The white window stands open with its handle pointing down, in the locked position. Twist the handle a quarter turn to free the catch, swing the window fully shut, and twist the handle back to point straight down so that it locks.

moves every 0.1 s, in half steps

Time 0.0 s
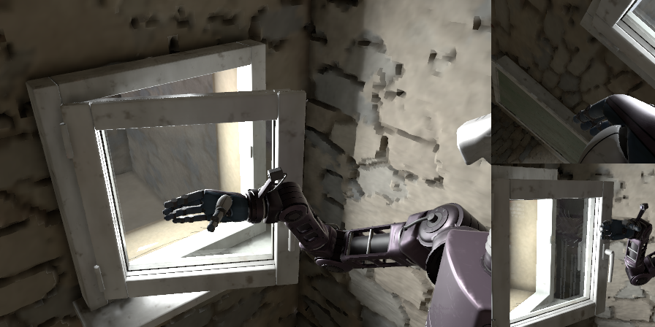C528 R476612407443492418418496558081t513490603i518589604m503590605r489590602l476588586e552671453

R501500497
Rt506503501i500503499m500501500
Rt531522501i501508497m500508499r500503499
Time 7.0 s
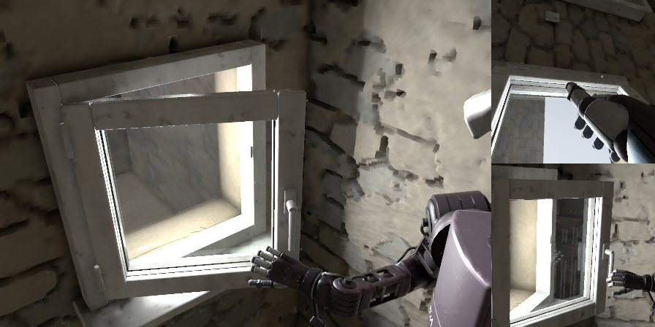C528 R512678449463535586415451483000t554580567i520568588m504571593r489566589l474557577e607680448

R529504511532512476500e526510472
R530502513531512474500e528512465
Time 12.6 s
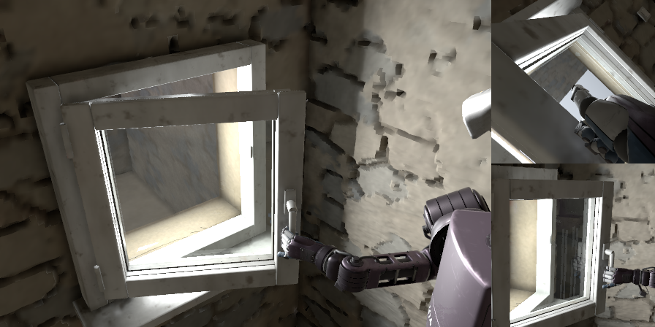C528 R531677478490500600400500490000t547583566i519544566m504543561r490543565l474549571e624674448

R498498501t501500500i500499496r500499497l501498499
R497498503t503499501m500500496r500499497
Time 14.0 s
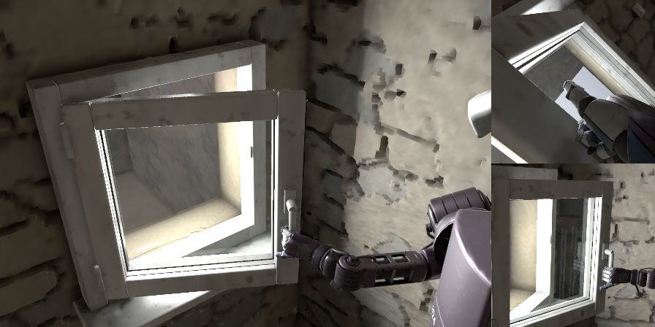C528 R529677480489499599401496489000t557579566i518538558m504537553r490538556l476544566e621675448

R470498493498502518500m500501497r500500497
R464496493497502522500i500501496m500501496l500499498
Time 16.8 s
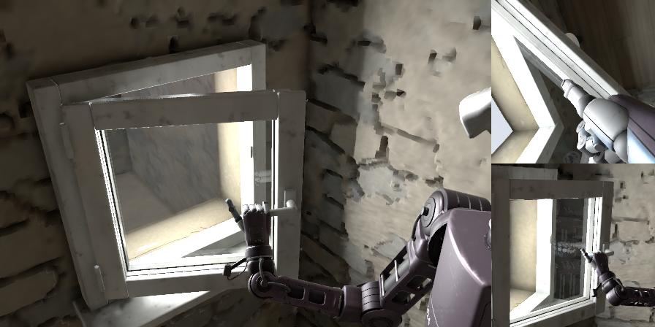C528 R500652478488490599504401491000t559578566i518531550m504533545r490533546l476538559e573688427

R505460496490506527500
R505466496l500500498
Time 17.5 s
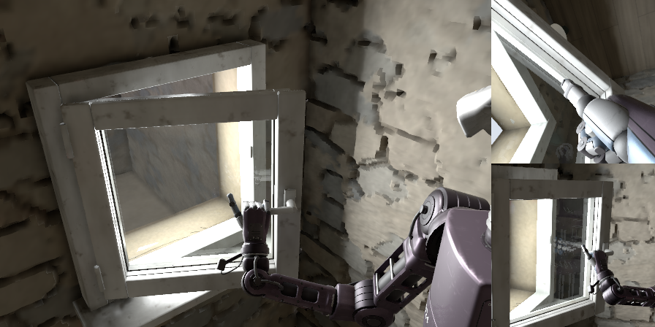C528 R500650478489489599514401490000t559578566i518529550m503532544r490533545l476538558e570687426

R504476511487498505500
R502480529484494503500
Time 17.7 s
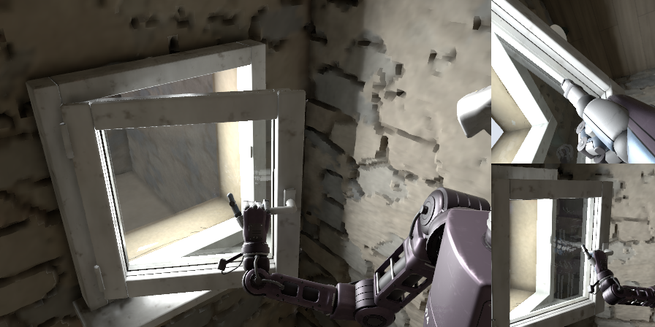C528 R500650479487489599514401491000t559578566i518529550m503532544r490533545l476538558e571687427

R498484545483492500500
R495488561482486498500
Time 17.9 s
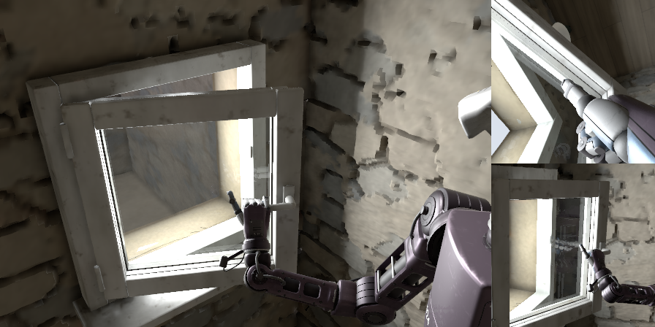C528 R499651483483491598513401493000t559578566i518529550m503532544r490533545l476538558e572687430

R489492573482480496500
R484494582483478493500l500500498
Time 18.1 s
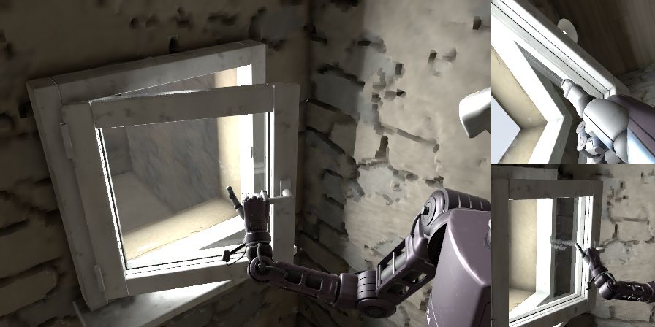C528 R498651490476493597511401496000t559578566i518530550m503532544r490533545l476538558e573685434

R480494585482476491500
R477494582483476489500
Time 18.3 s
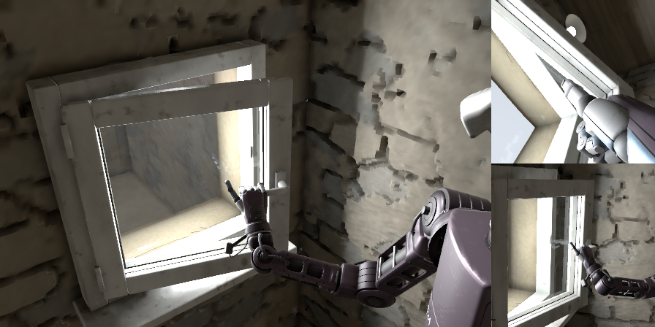C528 R495652498467497595509400500000t559578566i518530550m504532545r490532545l476537557e574683440

R475496581485476488500l500500498
R473496575487478487500
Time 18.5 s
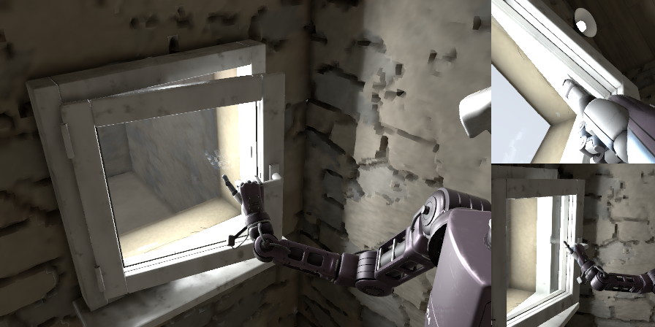C528 R492652506459500591505400503000t559578566i518530550m504532545r490532544l476537557e575680446

R472496571487480487500r500501497l500500498
R472496560489482487500
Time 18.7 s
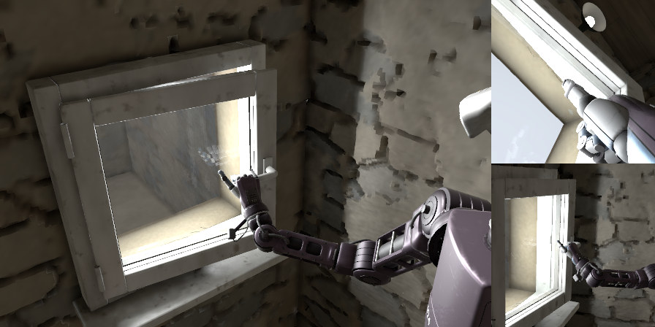C528 R489653513452504587502400505000t559579566i518531550m504532545r490532544l476537557e574677451

R477496550493486486500l500500498
R481496538494490487500
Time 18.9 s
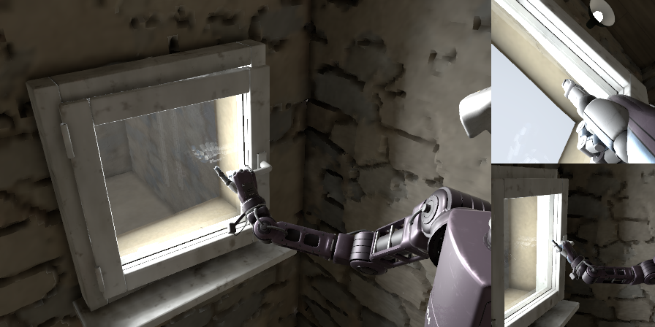C528 R486653518446506584498400506000t559579566i518531550m504532545r490532544l476537557e573673455

R487494530493492492500l500500498
R493494522494494494500
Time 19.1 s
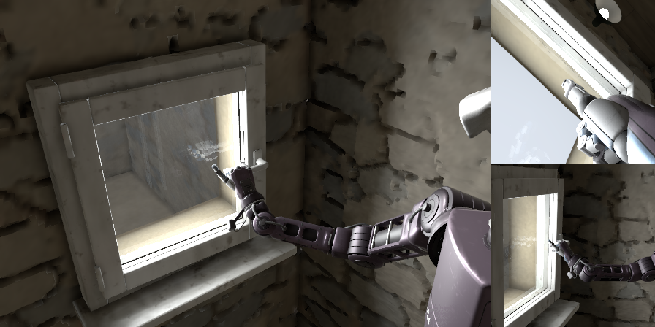C528 R484653521443508582496400507000t559578566i518531550m504532545r490532543l476536557e573671457

R495494516
R498492513494500496500
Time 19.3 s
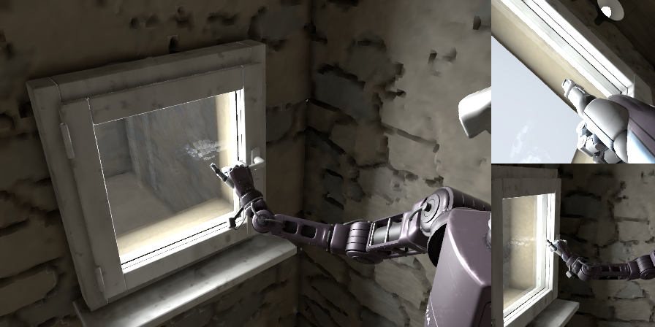C528 R482653523442509581495400507000t559579566i518532550m504532545r490532543l476536557e572669458

R499492511r500501497
R499492509
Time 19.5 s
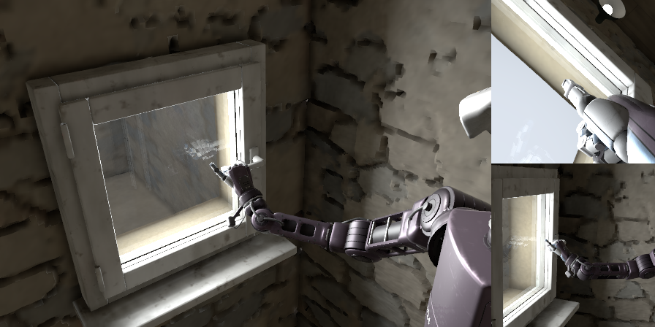C528 R482653524441510580495400508000t559578566i518531550m504532545r490532543l476536557e571669459

R501492508
R500492506
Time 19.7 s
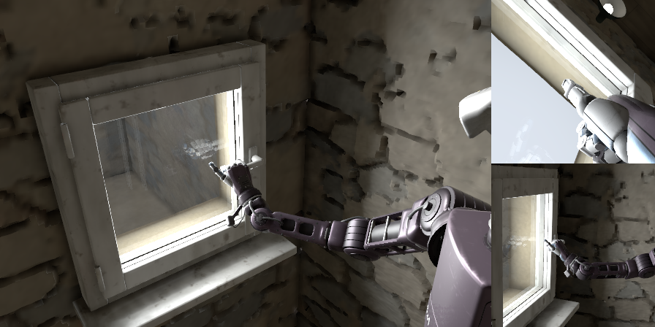C528 R481653524441509580495400508000t559578566i518531550m504532545r490532543l476536557e570668459

R501492508
hold
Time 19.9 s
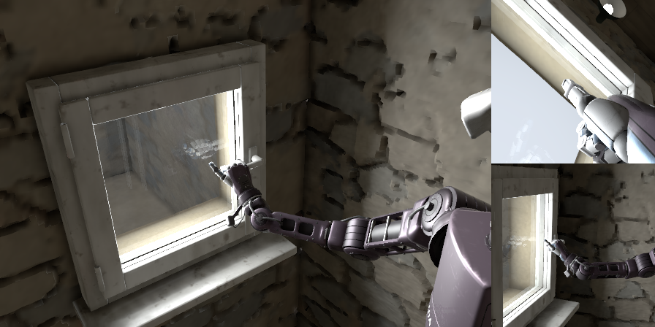C528 R481653524441509580495400508000t559578566i518531550m504532545r490532543l476536557e570668459

R501492508
hold
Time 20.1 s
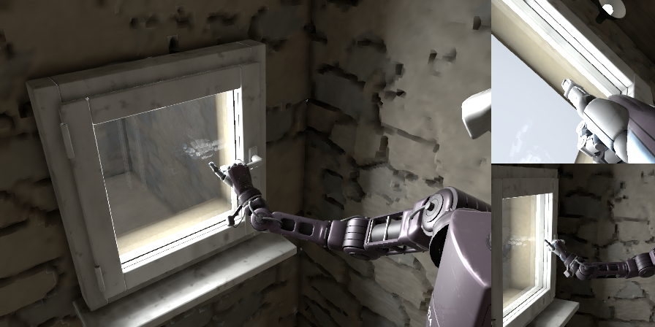C528 R481653524441509580495400507000t559578566i518531550m504532544r490532543l476536557e570667459

hold
R498492511
R496492514
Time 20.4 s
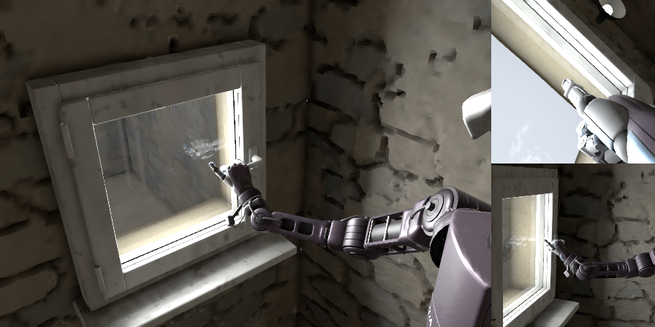C528 R481653524441509580495400507000t559578565i518531550m504532544r490532542l476536557e570667459

R493492517
R492492520l500500498
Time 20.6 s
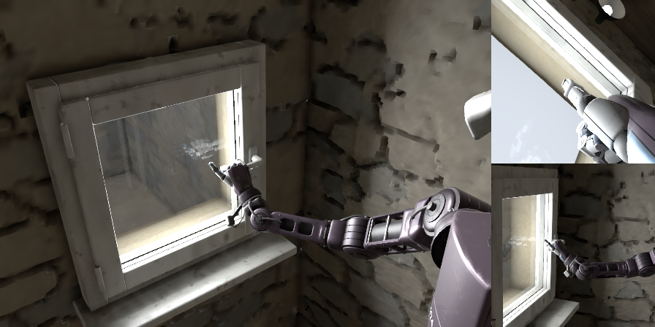C528 R481653524440508580495400507000t559578565i518531550m504532544r490532542l476536557e569667460

hold
R492492520r500501498l500500498
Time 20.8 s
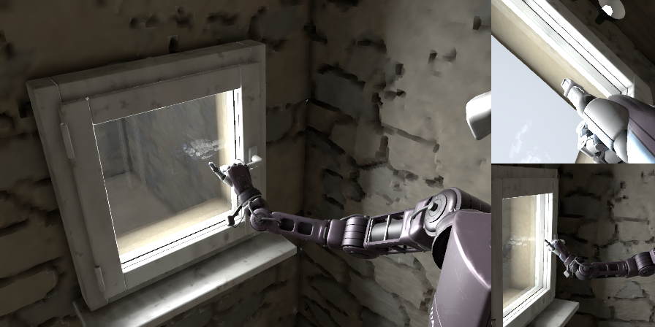C528 R481653524440508580495400507000t559578565i518531550m504532544r490532542l476536556e569666460

hold
Rl500500498
Rr500501498
R494494519496506493500l500500498
R495498516497506491500
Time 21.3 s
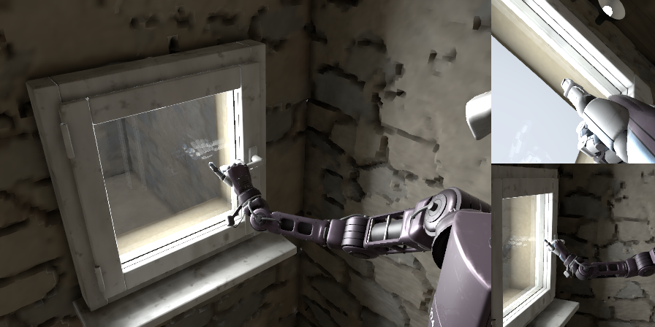C528 R481653524440508580495400506000t560578565i518531549m504532544r490532542l476535556e569666460

R495502516499506485500
R497508516500506483500r500501498l500500498
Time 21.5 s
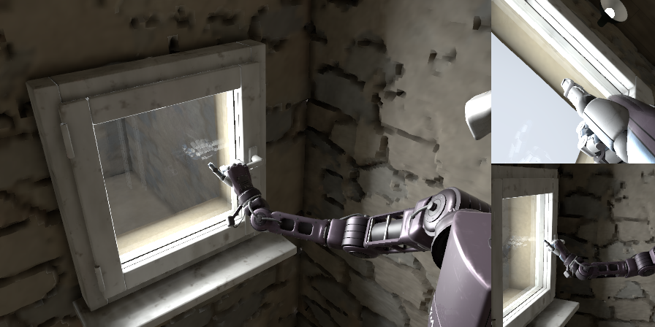C528 R481653525441508580492400505000t560578565i518532549m504532544r490532541l476535556e569666460

R498514518506504479500
R500522517507504477500r500502498l500500498
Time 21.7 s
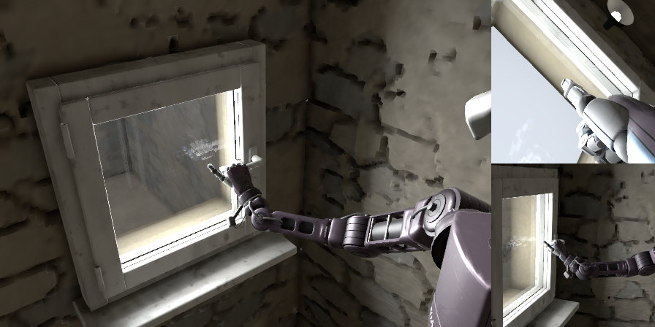C528 R481654525442509581487401502000t560578566i518533549m504533543r490532541l476535555e570666461

R501530516510504473500l500500498
R504540518513502470500i500502499
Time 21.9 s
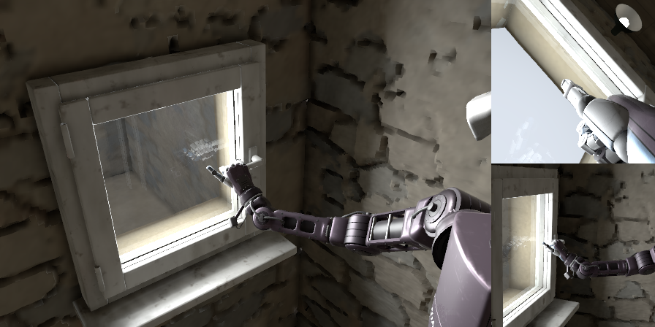C528 R481654525444510582481402499000t559578566i519535550m504533543r490532541l477534556e570665462

R506550519518500466500r500502498l500500497
R510560522521502463500i500501497
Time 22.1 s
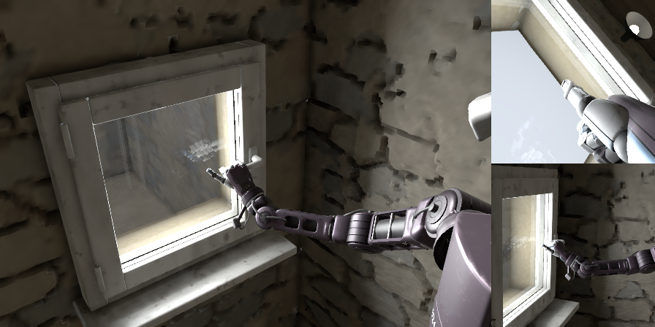C528 R482656525445511583472404494000t559578567i519536550m505533543r490532540l477533556e572665463

R513562525525502462500
R518562528526502459500
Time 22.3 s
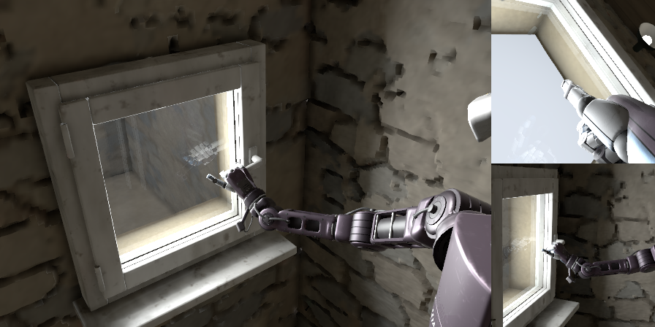C528 R482659526446511584463408488000t559578567i519536550m505533543r490532540l477533556e574664464

R521560531528500459500i500501497
R524556534529500461500
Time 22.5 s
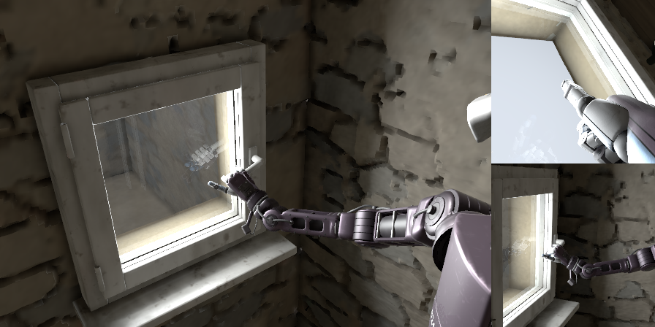C528 R484663527448511584452414481000t559578567i519536550m505533543r490532540l477533556e576663465

R529554536529500461500
R534550539529500461500
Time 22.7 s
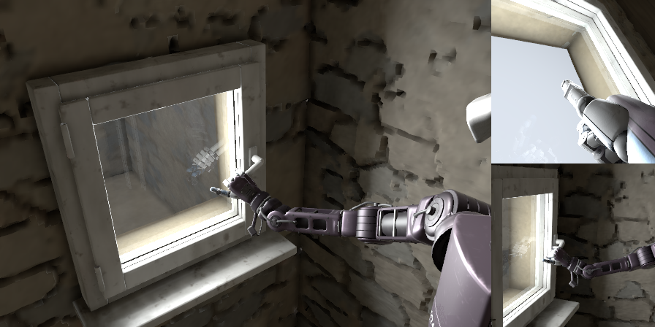C528 R485666528449510585442422475000t559578567i519536550m505533543r490532540l477533556e578662467

R537546540529500461500
R541542539528500463500
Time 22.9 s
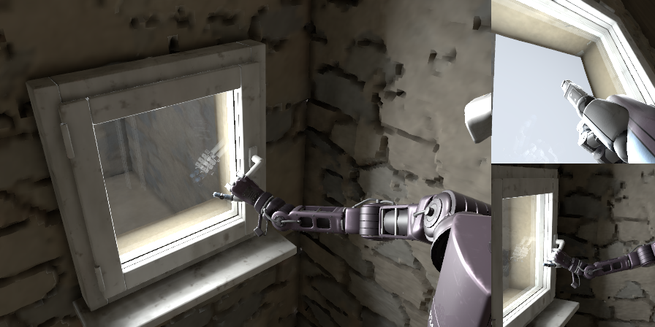C528 R487669529450509586434432469000t559578567i519536550m505533543r490532540l477533556e581660469

R545536539528500463500
R548532541528500463500
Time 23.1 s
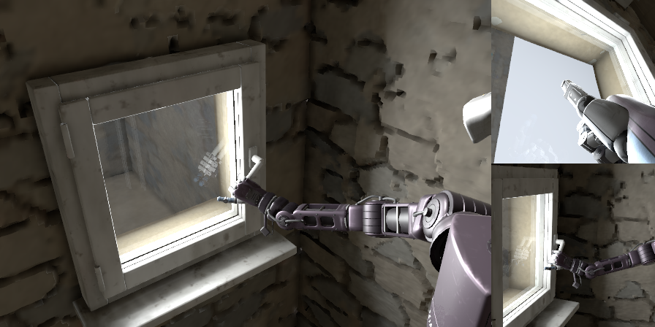C528 R489671531452508587426443465000t559578567i519536550m505533543r490532540l477533556e583659470

R550528540528500463500e529480516
R553522539528498463500e530478519
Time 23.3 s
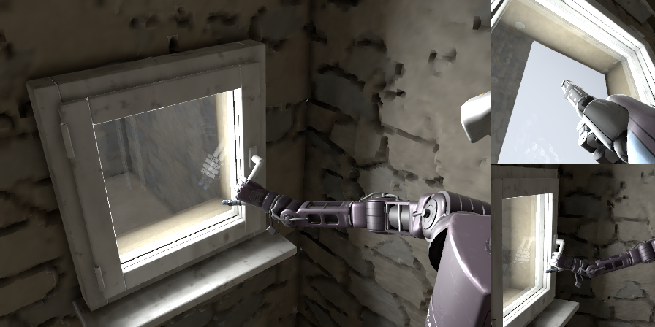C528 R492674533453506588420455461000t559578567i519536550m505533543r490532540l477533556e586658471

R553518539528498463500e532474519
R555512538528498465500e529464524
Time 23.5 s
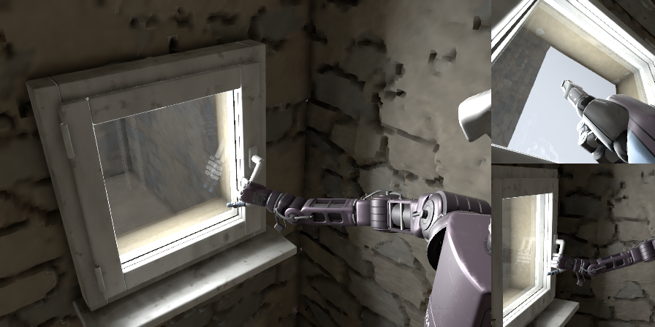C528 R495675535454505589415468458000t559578567i519536550m505533543r490532540l477533556e589657472

R553508539526496466500e525460523
R553502539526496466500e525458523
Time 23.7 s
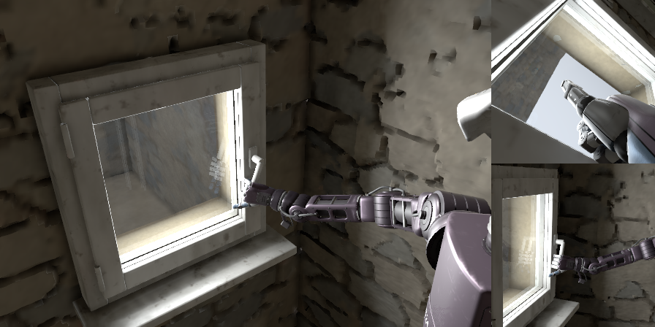C528 R498676537455502589412481456000t559578567i519536550m505534544r490532540l477533556e592655473

R553498537524496466500e520456527
R507494502496500506500e493504498
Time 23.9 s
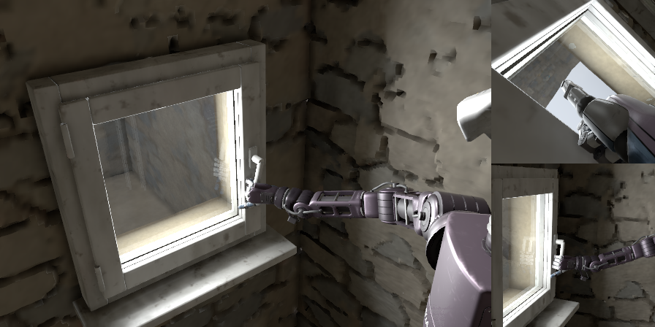C528 R501677539456500590410495456000t559578567i519536550m505534544r490532540l477533555e594653475

Re484512495
Rl499500497
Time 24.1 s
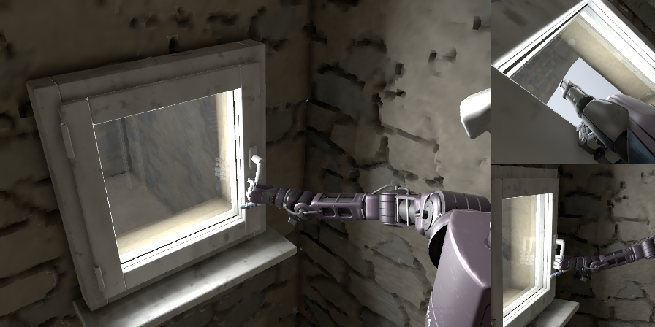C528 R501677539457502590411487457000t561576567i519535549m504534544r490533541l477534554e593655473

R496488493r500501497
R493488492
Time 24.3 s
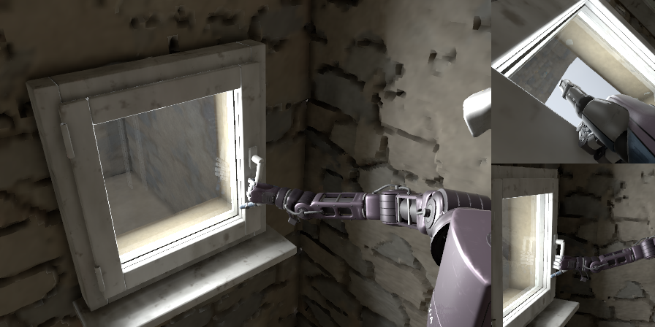C528 R501677539456501590411488457000t561576567i519535549m504534544r490533541l476533553e593655474

Rl500500498
R496488493499498503500
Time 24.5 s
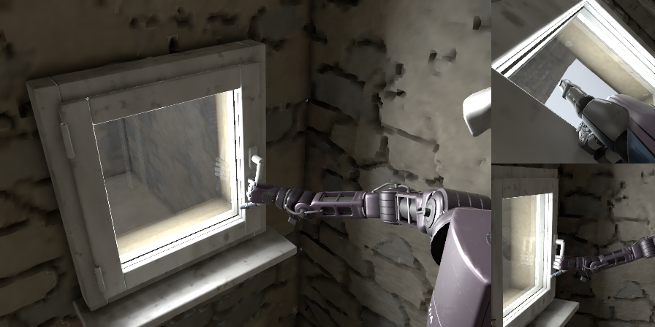C528 R501677539455501589411488455000t561576567i519535549m504533543r490533541l476533553e593654474

R501488496500498500500
R503490497501500497500l500500498
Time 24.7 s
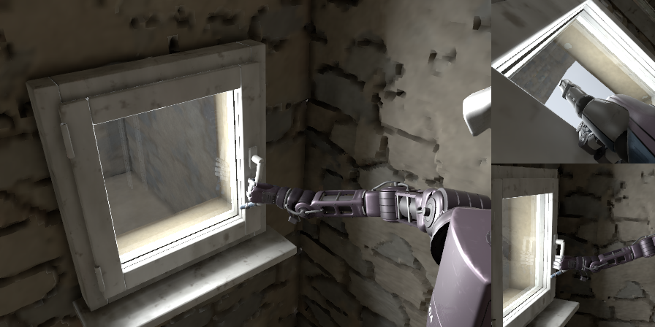C528 R501677539453501588412489453000t561576567i519535549m504533543r490533541l477533553e593653475

R506490500501502497500
R512490504502502495500
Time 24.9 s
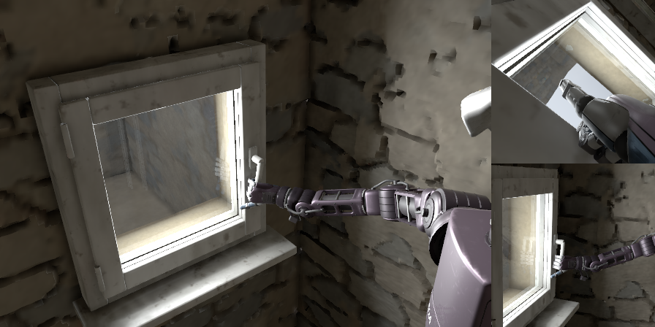C528 R501677539453500588412491453000t561576567i519535549m504533543r490533540l477532552e593652475

R517490507506504492500
R523492511508504487500l499500498
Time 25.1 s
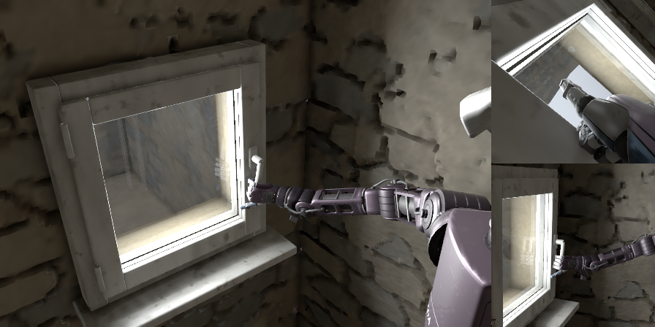C528 R501677539453500588412494453000t560577566i519535549m505533543r490533540l477532552e594652475

R529492516508502487500
R532492519508500487500l499501497
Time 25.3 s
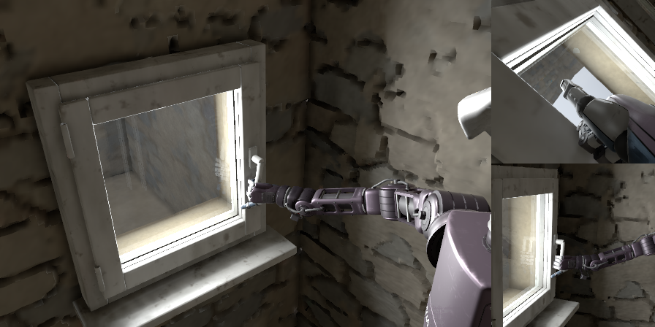C528 R501677539454499589411499454000t560577566i519536549m505533543r490532540l477531553e594651475

R534492520510498486500l499501497
R535490522510498486500
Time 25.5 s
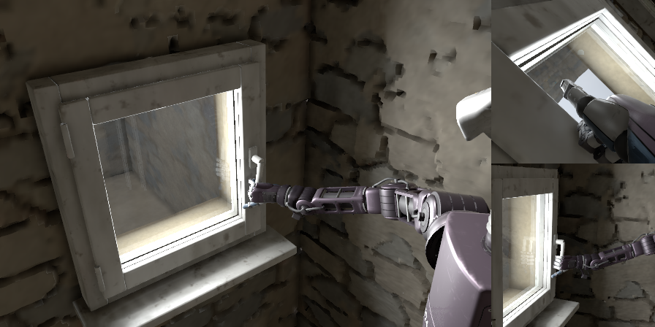C528 R502677540455499589411503455000t560577567i519536550m505534543r490532540l477531552e595651475

R534490520508498487500
R532490519506496492500r499502498l499501497
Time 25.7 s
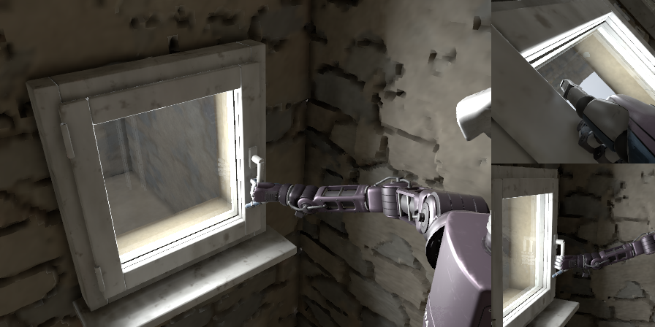C528 R504677541456498590410508457000t560577567i519536550m505534544r490533540l477531552e596650476

R532490519
R532490519
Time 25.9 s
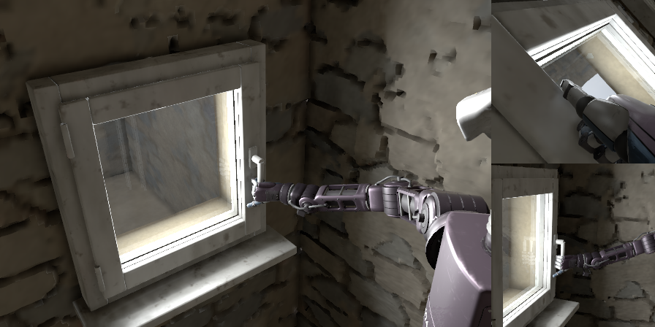C528 R505677542456498590410510457000t560577567i519536550m505534544r490533541l477531551e597649476

R532490519l500500498
R529490517498494501500
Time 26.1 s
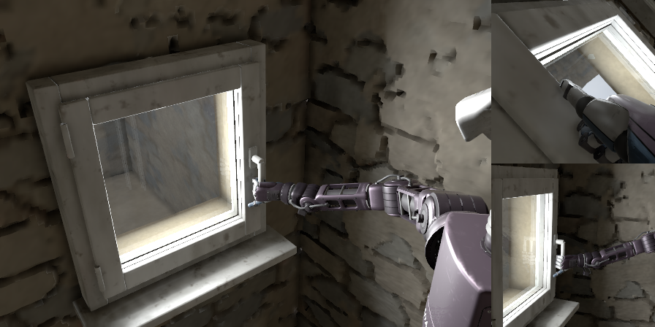C528 R506677542456498590410511457000t560577567i519536549m504534544r490533541l477531550e597649476

hold
R512494504499500503500
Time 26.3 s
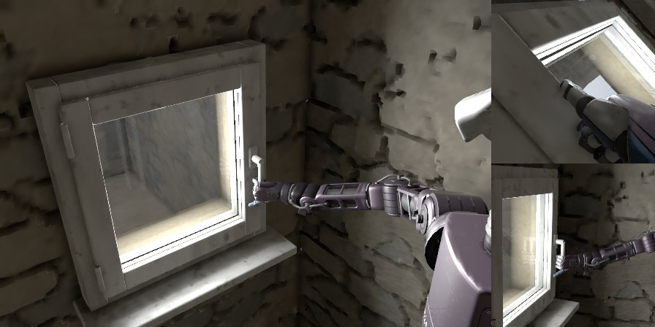C528 R506677542457498590410512457000t560577567i519536549m504534544r490533541l477531550e597649476

hold
hold
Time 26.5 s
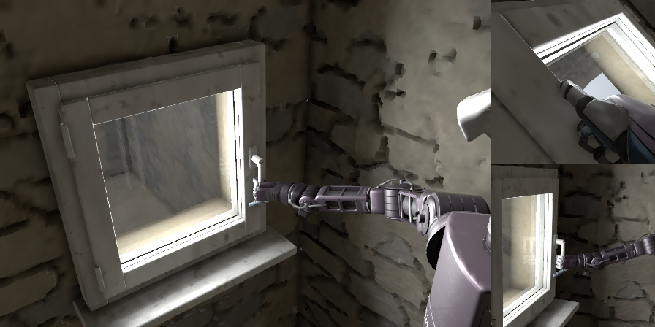C528 R506677542459497591409512460000t560577567i519536549m504534544r490533541l477531550e597652475

hold
R512494504
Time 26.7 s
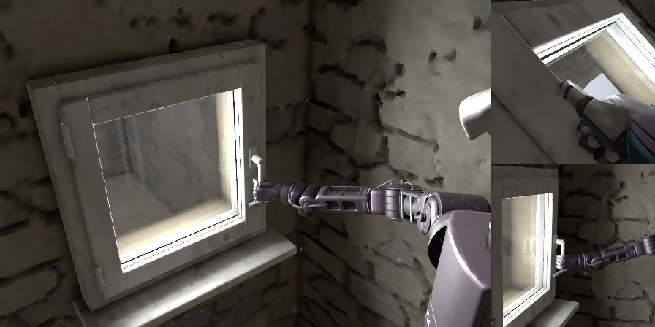C528 R506677542459497591409512460000t560577567i519536549m504534544r490533541l477531550e597652475

R512494504
R510496503
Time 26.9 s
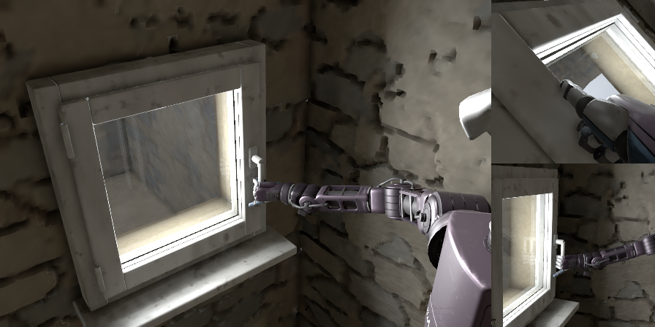C528 R506677542458497591410512459000t560577567i519536549m504534544r490533541l477531550e597651475

hold
R509496501t497502500i501501496m500502497l500500498
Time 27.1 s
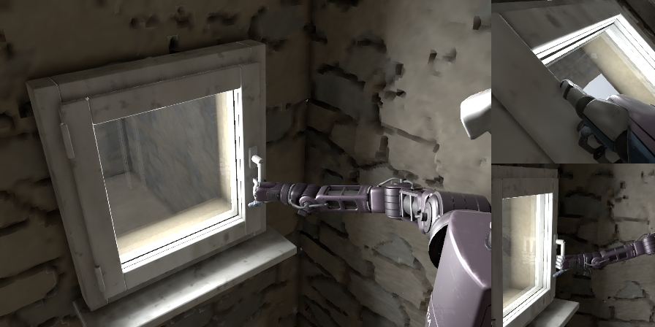C528 R506677542458497591410512459000t560577567i519536549m504534544r490533541l477531550e597651475

R509502501494494508500i500499499m500500502r500499502l500501502
R506500500487492517500i500502517m500502522r501500520l499507512
